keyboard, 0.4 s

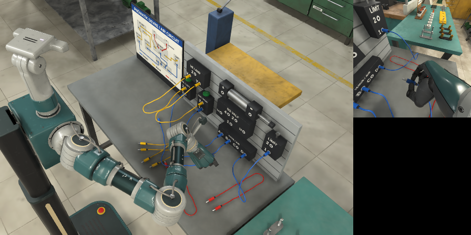R 145 1147 804, 32 85 42, 60 16 -78, 0, tips 18 36 106, 19 57 108, 7 46 62, -10 43 55, -22 43 51. Base. Camera 1277, 0 74 67, 100 0 0

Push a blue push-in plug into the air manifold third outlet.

> d2 f1 w2 x1
